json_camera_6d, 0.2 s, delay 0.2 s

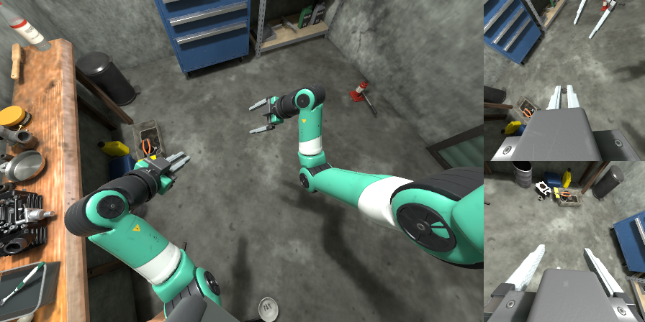R 43 -159 630, -57 4 82, -2 -100 3, 80. L -172 -10 472, 21 -37 90, 82 57 4, 11. Base. Camera 578, 0 -36 -93
{"right": {"position": [0.043, -0.159, 0.630], "rotation": [-0.821, 0.004, -0.570, -0.025, -0.999, 0.029], "gripper": 0.080}, "left": {"position": [-0.172, -0.010, 0.472], "rotation": [0.536, -0.730, -0.425, 0.818, 0.574, 0.045], "gripper": 0.011}, "base": [0.000, 0.000, 0.000]}

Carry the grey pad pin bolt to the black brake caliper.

{"right": {"position": [0.043, -0.160, 0.630], "rotation": [-0.821, 0.004, -0.571, -0.025, -0.999, 0.029], "gripper": 0.080}, "left": {"position": [-0.076, -0.041, 0.484], "rotation": [0.631, -0.593, -0.501, 0.699, 0.715, 0.034], "gripper": 0.000}, "base": [0.000, 0.000, 0.000]}
